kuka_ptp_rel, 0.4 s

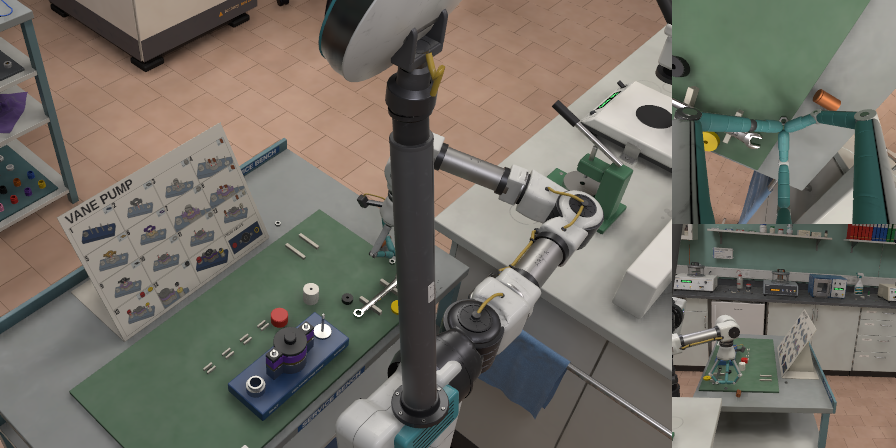R joints 102 91 -81 115 -86 99 -67, 406 -417 18, 0 0 -100, 2 -100 0, 3, tips 0 -9 167, 7 4 167, -6 3 167. Torso joints 211. Camera -281 596 1375, 45 -53 -72, -73 -68 5

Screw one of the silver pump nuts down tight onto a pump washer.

GRIP(22.3)
SET_thumb({thumb_x 0.0, thumb_y -5.7, thumb_z 0.1})
SET_index({index_x 4.9, index_y 2.8, index_z 0.9})
SET_middle({middle_x -5.0, middle_y 3.6, middle_z 0.9})
